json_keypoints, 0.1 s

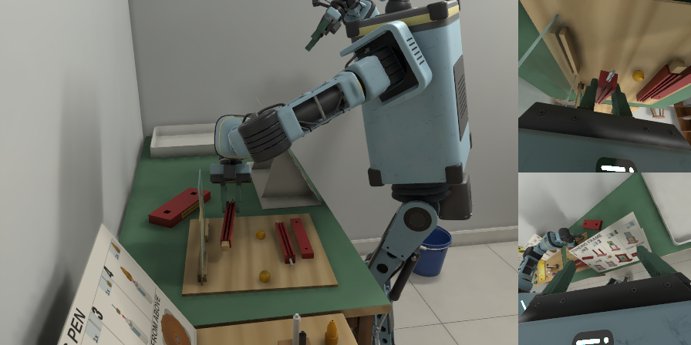R 375 -210 466, 39 63 -68, 48 -76 -43, 110. L 362 403 83, -25 48 -84, -91 -42 3, 26. Base. Camera -233 1371 652, 43 -82 -38, -89 -46 -1
{"right": {"points": [328.8, -285.2, 547.2, 344.0, -160.4, 494.3, 406.3, -259.6, 437.9]}, "left": {"points": [392.0, 345.9, 184.3, 341.4, 393.8, 83.9, 382.8, 413.0, 82.6]}, "base": [0.0, 0.0, 0.000]}

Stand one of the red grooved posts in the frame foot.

{"right": {"points": [328.9, -285.3, 547.0, 344.1, -160.4, 494.0, 406.3, -259.7, 437.6]}, "left": {"points": [390.3, 349.2, 226.8, 356.6, 387.6, 117.7, 375.1, 395.3, 116.5]}, "base": [0.1, -0.1, 0.000]}
